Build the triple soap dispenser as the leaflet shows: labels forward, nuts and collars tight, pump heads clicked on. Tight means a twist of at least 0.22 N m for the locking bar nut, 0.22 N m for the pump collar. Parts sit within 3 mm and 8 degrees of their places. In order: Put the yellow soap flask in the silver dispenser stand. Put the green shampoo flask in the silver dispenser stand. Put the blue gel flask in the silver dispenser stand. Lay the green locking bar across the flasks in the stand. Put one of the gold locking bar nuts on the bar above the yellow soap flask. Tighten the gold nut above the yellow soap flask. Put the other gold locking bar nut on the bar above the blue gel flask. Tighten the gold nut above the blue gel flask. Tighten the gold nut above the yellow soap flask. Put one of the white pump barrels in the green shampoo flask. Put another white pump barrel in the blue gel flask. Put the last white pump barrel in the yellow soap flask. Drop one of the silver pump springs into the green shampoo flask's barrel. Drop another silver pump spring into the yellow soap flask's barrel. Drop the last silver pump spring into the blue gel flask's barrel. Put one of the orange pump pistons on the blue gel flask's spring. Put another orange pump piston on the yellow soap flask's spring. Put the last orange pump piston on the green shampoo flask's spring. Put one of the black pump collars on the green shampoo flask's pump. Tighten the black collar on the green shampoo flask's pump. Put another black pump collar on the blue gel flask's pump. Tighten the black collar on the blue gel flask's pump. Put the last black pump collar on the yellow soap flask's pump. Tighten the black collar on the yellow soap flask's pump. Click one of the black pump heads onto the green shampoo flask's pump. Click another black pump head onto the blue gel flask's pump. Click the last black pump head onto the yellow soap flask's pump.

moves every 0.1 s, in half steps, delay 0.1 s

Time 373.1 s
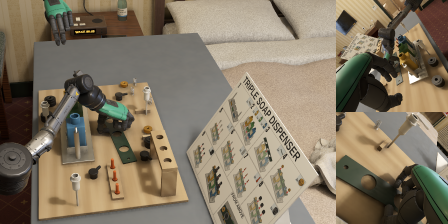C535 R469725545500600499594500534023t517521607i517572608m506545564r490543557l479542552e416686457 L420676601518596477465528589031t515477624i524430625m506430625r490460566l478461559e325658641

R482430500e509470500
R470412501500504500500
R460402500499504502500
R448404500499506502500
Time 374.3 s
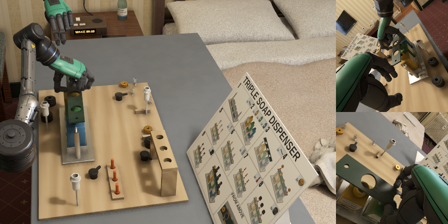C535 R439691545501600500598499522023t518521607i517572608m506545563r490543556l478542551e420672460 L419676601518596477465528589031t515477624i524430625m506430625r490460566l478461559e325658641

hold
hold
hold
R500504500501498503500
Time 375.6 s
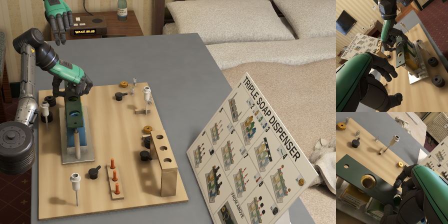C535 R438694545499600500597501522023t518521607i517572608m506545563r490543556l478542551e420672459 L420676601518596477465528589031t515477624i524430625m506430625r490460566l478461559e325658641

R500510500
R500512500t499515495i503485494
R500512500
R500510500
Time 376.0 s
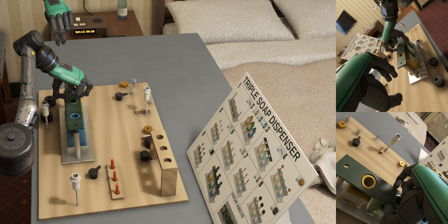C535 R438696545499600500597501522023t517521607i517572608m506545563r490543556l478542551e420674458 L420676601518596477465528589031t515477624i524430625m506430625r490460566l478461559e325658641

R500510500500498500500
R500510500
R498512499
R500498500
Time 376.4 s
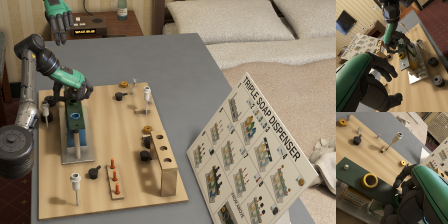C535 R438699545499600500597501523023t517521607i517572608m506545563r490543556l478542551e420675458 L420676601518596477465528589031t515477624i524430625m506430625r490460566l478461559e325658641

R500498500
hold
hold
hold
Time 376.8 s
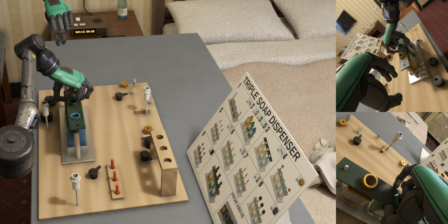C535 R438699545499600500597501523023t517521607i517572608m506545563r490543556l478542551e420675458 L420676601518596477465528589031t515477624i524430625m506430625r490460566l478461559e325658641

hold
R498494499
R498488499
R498484499
R500486500
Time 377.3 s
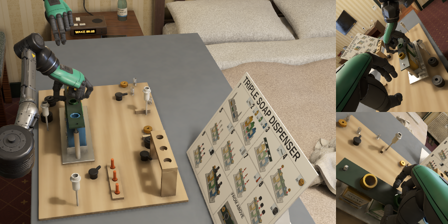C535 R438698545499600500597501523023t517521607i517572608m506545563r490543556l478542551e420674458 L420676601518596477465528589031t515477624i524430625m506430625r490460566l478461559e325658641

hold
R498496499
hold
hold
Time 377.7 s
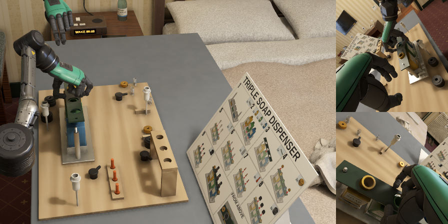C535 R438696545499600500597501523023t517521607i517572608m506545563r490543556l478542551e420674458 L420676601518596477465528589031t515477624i524430625m506430625r490460566l478461559e325658641

R500500496517502502500
R501502494531502505500
R501502494525502504500
R499500497
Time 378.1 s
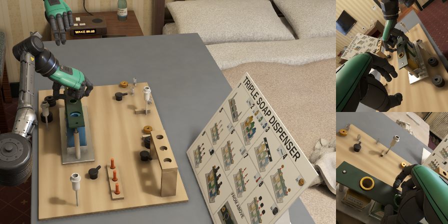C535 R438696545497599513598500522023t517521607i518572608m506545563r490543556l478542551e419677454 L420676601518596477465528589031t515477624i524430625m506430625r490460566l478461559e325658641

hold
hold
hold
hold
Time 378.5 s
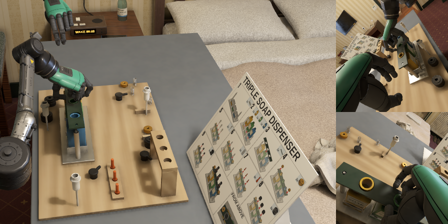C535 R438696545497599515598499521023t517521607i518572608m506545563r490543556l478542551e418678452 L420676601518596477465528589031t515477624i524430625m506430625r490460566l478461559e325658641

R499500502
R499502502
R498502499
R499502497
R501500498
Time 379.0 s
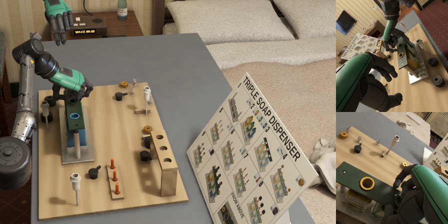C535 R438697545497599515598500521023t517521607i518572608m506545563r490543556l478542551e418678452 L420676601518596477465528589031t515477624i524430625m506430625r490460566l478461559e325658641

R503500499
R502500501
R499502502
R497504501
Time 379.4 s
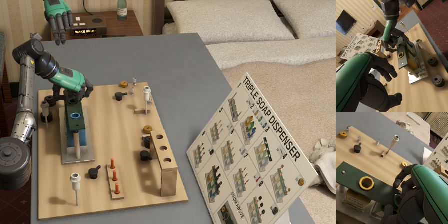C535 R439697545497599515598499521023t516521607i518572608m506545563r490543556l478542551e418679452 L419676601518596477465528589031t515477624i524430625m506430625r490460566l478461559e325658641

R498506499
R499508497
R498510499t502515495
R500510500
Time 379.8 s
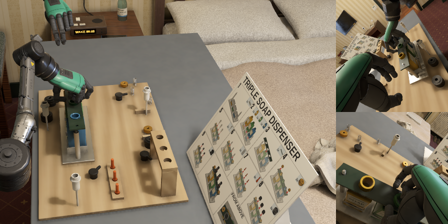C535 R438698545497599515598499521023t516521607i518572608m506545563r490543556l478542551e418679452 L420676601518596477465528589031t515477624i524430625m506430625r490460566l478461559e325658641

R500498500
hold
hold
hold
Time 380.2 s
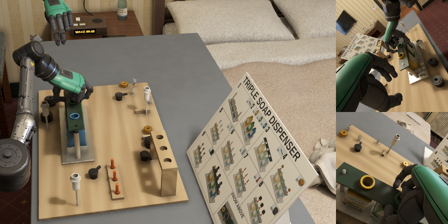C535 R438698545497599515598500521023t517521607i518572608m506545563r490543556l478542551e418679452 L420676601518596477465528589031t515477624i524430625m506430625r490460566l478461559e325658641

hold
hold
R500494500
R498488499
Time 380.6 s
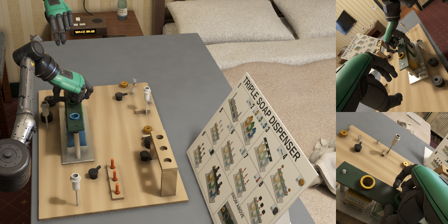C535 R438698545497599515598499521023t517520607i518572608m506545563r490543556l478542551e418679452 L419676601518596477465528589031t515477624i524430625m506430625r490460566l478461559e325658641

R498486499
R498486499
hold
hold
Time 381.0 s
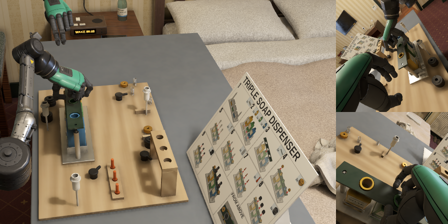C535 R438696545497599515598499522023t517520607i518572608m506545563r490543556l478542551e418678452 L420676601518596477465528589031t515477624i524430625m506430625r490460566l478461559e325658641

hold
R501502498502500501500
R501502498504500502500
R498502499504500502500
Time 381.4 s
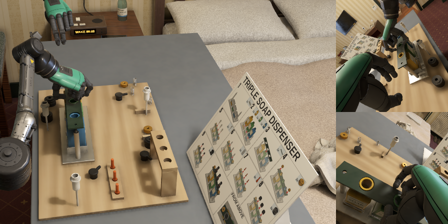C535 R438696545497599516598500521023t517520607i518572608m506545563r490543556l478542551e418679452 L420676601518596477465528589031t515477624i524430625m506430625r490460566l478461559e325658641

R498500499
R500498500
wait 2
R500500500
hold
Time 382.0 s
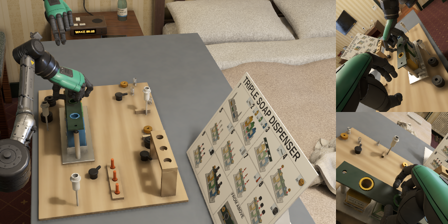C535 R438696545496598517598500522023t517520607i518572608m506545563r490543556l478542551e418679452 L420676601518596477465528589031t515477624i524430625m506430625r490460566l478461559e325658641

R499502502
R499502502
R499502502
hold
R498502499
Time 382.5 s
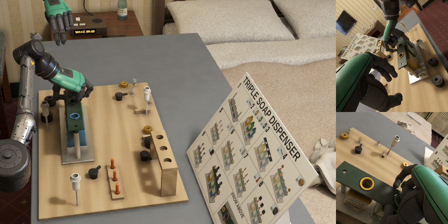C535 R438697545496598517598500522023t517520607i518572608m506545563r490543556l478542551e418680452 L420676601518596477465528589031t515477624i524430625m506430625r490460566l478461559e325658641

hold
R498504499
R500504500
R500508500
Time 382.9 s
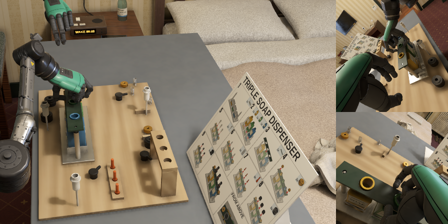C535 R438697545496598517598500522023t517520607i518572608m506545563r490543556l478542551e418680452 L420676601518596477465528589031t515477624i524430625m506430625r490460566l478461559e325658641

R501510498
R498510499
R498510499
hold
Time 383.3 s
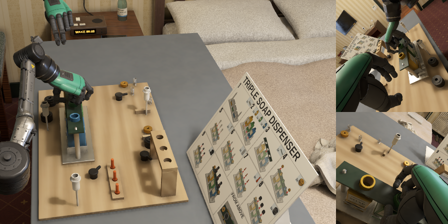C535 R438699545496598517598500522023t517520607i518572608m506545563r490543556l478542551e418681451 L420676601518596477465528589031t515477624i524430625m506430625r490460566l478461559e325658641

hold
R500498500
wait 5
R500500500t501508498i501492498
Rt501500500i500499500
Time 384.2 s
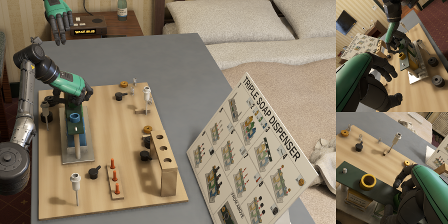C535 R438700545496599517598500522023t517520607i518572608m506545563r490543556l478542551e418681451 L420676601518596477465528589031t515477624i524430625m506430625r490460566l478461559e325658641

Rt500499500i500501500
Rt500498500i500502500
Rt499497500i500503500
Rt499497500i500504500
